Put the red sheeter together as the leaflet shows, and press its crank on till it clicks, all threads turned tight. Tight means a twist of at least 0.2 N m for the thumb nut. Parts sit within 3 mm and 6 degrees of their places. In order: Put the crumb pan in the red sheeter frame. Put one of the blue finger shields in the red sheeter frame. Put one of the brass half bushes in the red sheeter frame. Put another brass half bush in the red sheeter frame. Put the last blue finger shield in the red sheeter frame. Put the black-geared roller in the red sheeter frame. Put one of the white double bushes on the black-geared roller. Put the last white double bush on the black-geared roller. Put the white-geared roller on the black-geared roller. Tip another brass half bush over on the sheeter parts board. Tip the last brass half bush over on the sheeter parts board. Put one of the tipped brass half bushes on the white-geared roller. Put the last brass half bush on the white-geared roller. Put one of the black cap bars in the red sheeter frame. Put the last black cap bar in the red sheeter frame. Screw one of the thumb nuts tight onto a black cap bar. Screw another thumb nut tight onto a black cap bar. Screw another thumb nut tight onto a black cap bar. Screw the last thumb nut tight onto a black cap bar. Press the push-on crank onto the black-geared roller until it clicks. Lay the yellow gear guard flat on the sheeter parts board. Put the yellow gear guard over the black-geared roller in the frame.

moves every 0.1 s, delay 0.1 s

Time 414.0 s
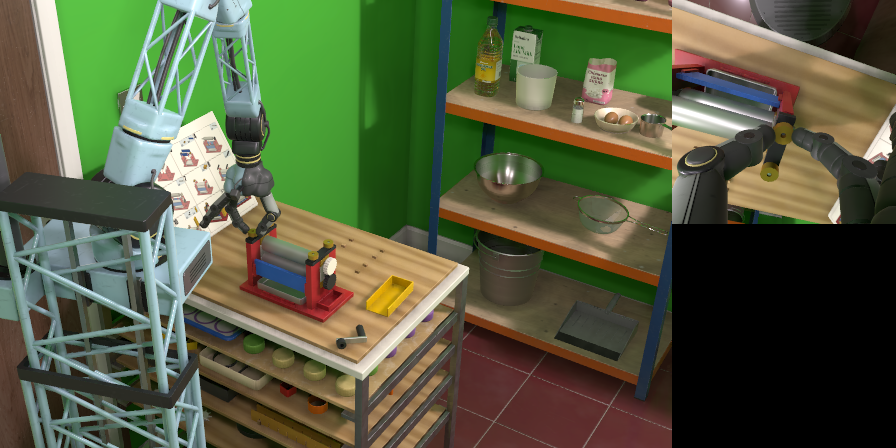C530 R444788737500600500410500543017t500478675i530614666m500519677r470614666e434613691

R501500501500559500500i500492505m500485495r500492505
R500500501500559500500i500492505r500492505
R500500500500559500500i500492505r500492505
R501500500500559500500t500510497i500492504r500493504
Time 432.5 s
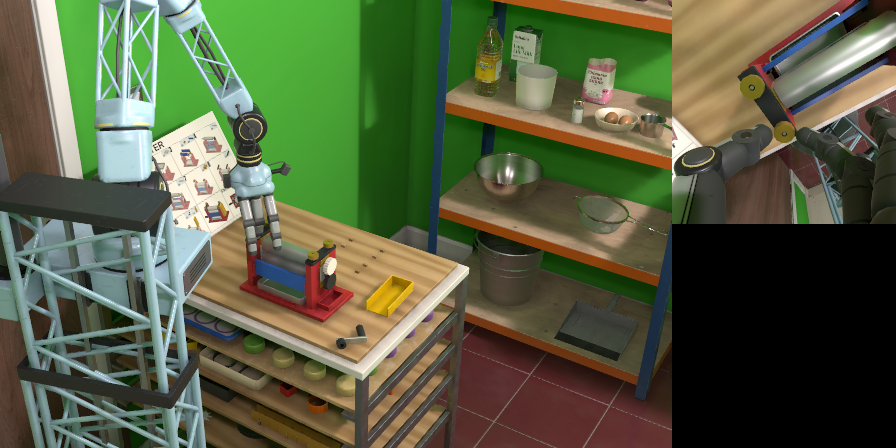C530 R444788737500600500546500411027t500474675i530597676m500525678r470596675e394617714

R500499499501443500500i500519488r500521488
R500499499500443500500i500518488r500518488
R501500500500442501500t500499501i500512491r500513490
R500500501500441501500i500508494r500507494
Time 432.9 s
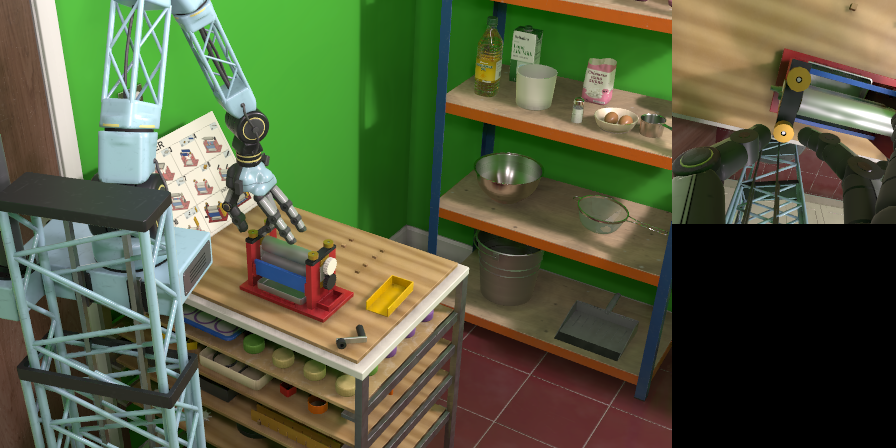C530 R445787737500600500596500472030t500473675i530619662m500526678r470619662e403614708

R500500501500440500500
R500499500500440500500i500502498r500503497
R500500499500440500500i500501499
R500500500500440501500r500502498
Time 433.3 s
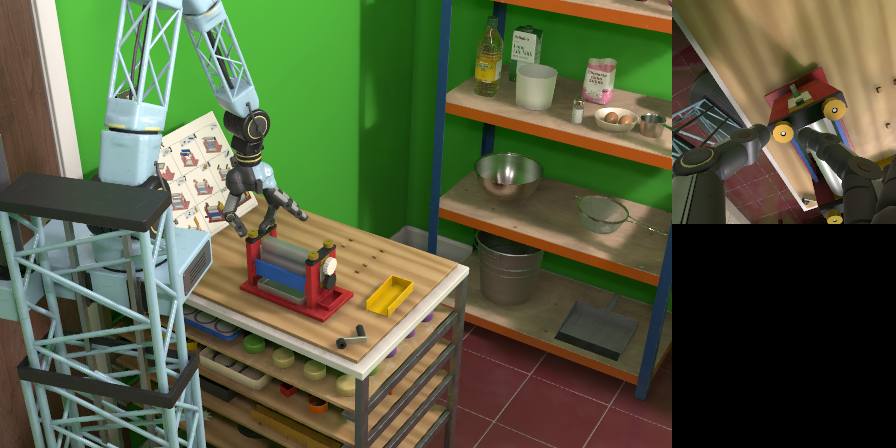C530 R444787737500600500584500554030t500472676i530624658m500526678r470623659e411613704

R500500500500439501500r500504497
R500500500500439501500
R500500500500440500500r500502498
R500500500500440500500
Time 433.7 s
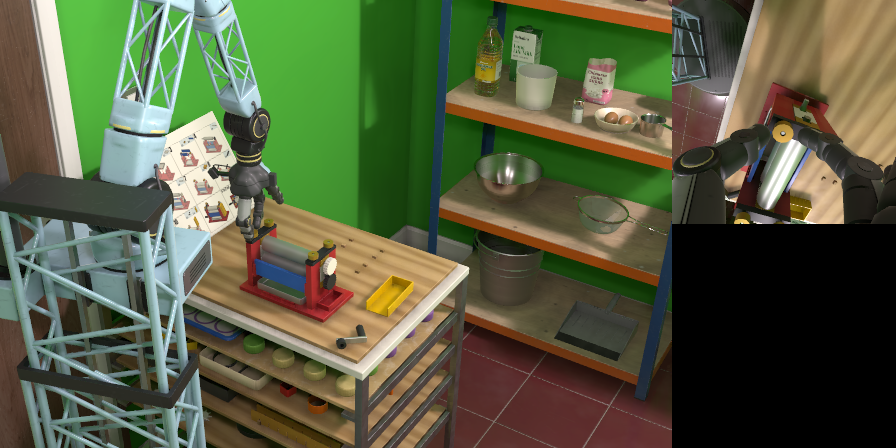C530 R444788737500600500515500599030t500472676i530625657m500526678r470625657e419612699

R500500499500440500500
R500500499500440501500
R500500499500440501500
R500500500500440501500
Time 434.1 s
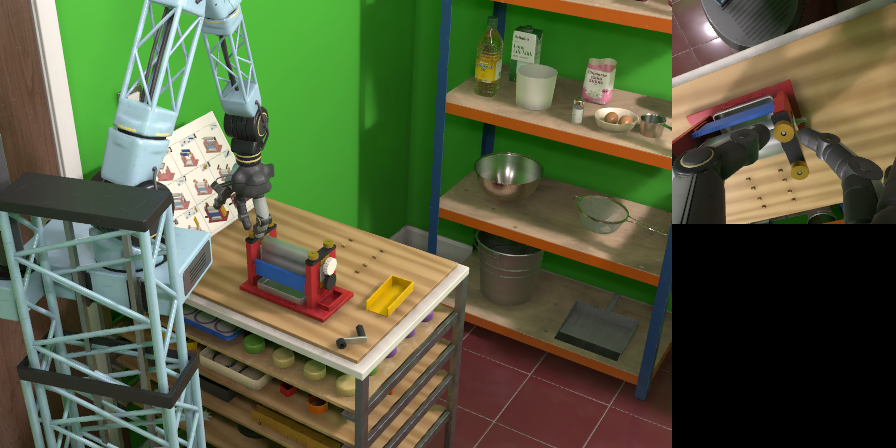C530 R444788737500600500435500576030t500472676i530625657m500526678r470625657e426612695

R500500500500440500500e516502490
R500500500500439500500
R500500499500440500500
R500500499500441501500
